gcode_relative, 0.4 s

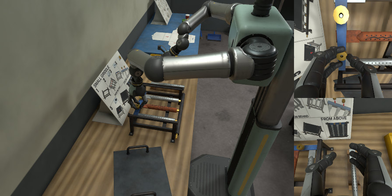R 514 -251 194, 63 2 -77, 4 -100 1, 34, tips 0 -27 145, 23 25 147, 0 25 147, -23 25 147. L 564 47 113, 0 0 -100, -100 7 0, 23, tips 0 18 145, 23 -4 143, 0 -23 148, -23 -6 143. Base. Camera 286 985 933, 18 -76 -62, -97 -23 -1

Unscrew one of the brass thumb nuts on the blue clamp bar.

T1 G91 G1 X0.0 Y0.0 Z0.0 A0.0 B0.0 C0.0 S34.5
T2 G91 G1 X0.0 Y0.0 Z0.0 A0.0 B0.0 C0.0 S30.9
T2 M100 (thumb) 0.0 20.0 5.8
T2 M100 (index) 0.0 -5.4 0.7
T2 M100 (middle) 0.0 -26.2 7.0
T2 M100 (ring) 0.0 -5.3 -0.3
